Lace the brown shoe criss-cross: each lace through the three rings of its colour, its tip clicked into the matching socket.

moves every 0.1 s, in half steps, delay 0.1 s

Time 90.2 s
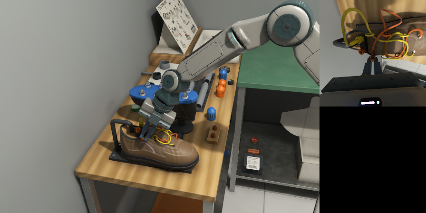C533 R473659453449586494584548475007e570559430

R497502494
R497502491
hold
R500500500500500500510
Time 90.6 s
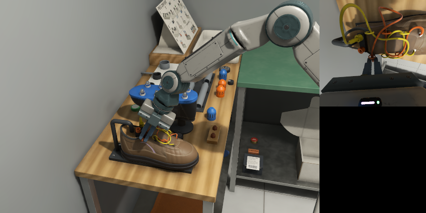C533 R472659451449586494584548475007e570559429

R500498503500500500509
hold
R500500500
R501500501
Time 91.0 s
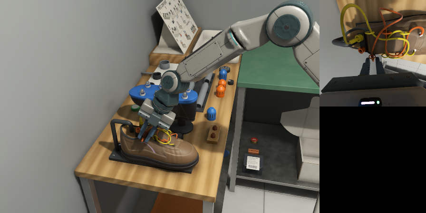C533 R472659452449586494584548475016e570559429

R504500504
R504500507
hold
R500500500
